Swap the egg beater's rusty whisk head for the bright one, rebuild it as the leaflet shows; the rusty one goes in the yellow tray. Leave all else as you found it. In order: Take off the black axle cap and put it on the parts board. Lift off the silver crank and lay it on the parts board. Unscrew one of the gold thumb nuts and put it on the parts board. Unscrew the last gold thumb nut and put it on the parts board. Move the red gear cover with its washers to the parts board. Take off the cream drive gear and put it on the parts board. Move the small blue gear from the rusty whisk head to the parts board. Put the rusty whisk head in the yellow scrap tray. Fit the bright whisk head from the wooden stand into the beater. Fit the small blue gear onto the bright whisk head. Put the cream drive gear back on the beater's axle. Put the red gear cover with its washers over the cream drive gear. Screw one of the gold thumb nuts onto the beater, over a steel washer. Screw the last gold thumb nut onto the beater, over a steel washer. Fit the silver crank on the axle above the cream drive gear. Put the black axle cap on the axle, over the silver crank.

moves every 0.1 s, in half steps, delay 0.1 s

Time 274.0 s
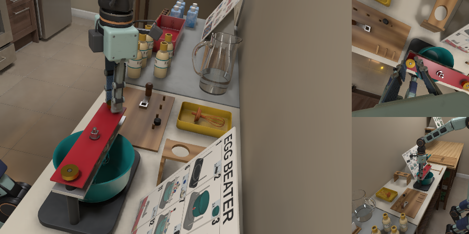C536 R474598389500600500534500406027e396488395

hold
hold
R498496501500532500500
R498496501500556500500
R498496501500546500500
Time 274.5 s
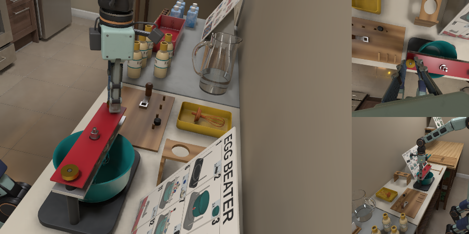C536 R474598389500600500523500403027e396488396

hold
hold
hold
R497494503500502500516
hold
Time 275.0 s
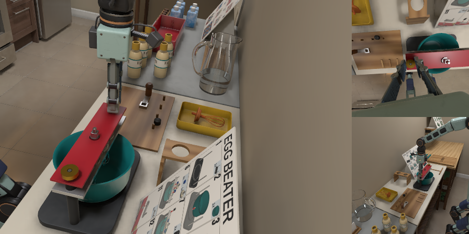C536 R474598389500600500504500400028e396488397

hold
hold
hold
R499502498
R499494498
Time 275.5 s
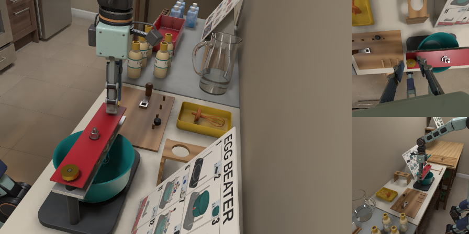C536 R474597389500600500503500400044e395488397

R500480500
R501468507500490500500
R503464516500472500500
R506472526500448500500
R509486539500428500500
